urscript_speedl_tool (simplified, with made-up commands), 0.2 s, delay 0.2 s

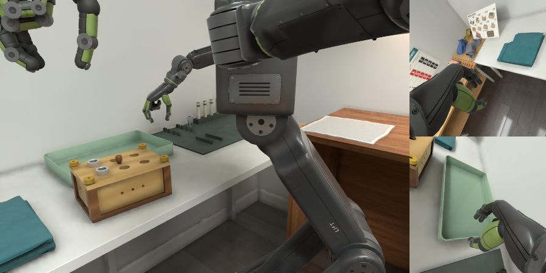R -187 290 1132, 0 100 0, -97 0 -24, 46, tips 15 17 125, 24 77 125, 7 78 125, -10 40 66, -21 39 59. L -159 14 333, -1 100 0, 99 1 12, 34, tips 15 -22 125, 24 -71 125, 6 -71 125, -10 -40 66, -21 -39 59. Base. Camera 1192, -1 31 95, 100 3 0

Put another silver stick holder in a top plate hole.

right: speedl(in_tool([-0.203, -0.109, 0.029, 0.02, 0.03, 0.20]), a=5)
right: rq_move(132)
right: set_thumb([0.000, 0.000, 0.000])
right: set_index([0.000, 0.000, 0.000])
right: set_middle([0.000, 0.000, 0.000])
right: set_ring([0.000, 0.000, 0.000])
right: set_little([0.000, 0.000, 0.000])
left: speedl(in_tool([0.000, 0.000, 0.000, 0.00, 0.00, 0.00]), a=5)
left: rq_move(166)
left: set_thumb([0.000, 0.000, 0.000])
left: set_index([0.000, 0.000, 0.000])
left: set_middle([0.000, 0.000, 0.000])
left: set_ring([0.000, 0.000, 0.000])
left: set_little([0.000, 0.000, 0.000])
set_base([0.000, 0.000, 0.00])
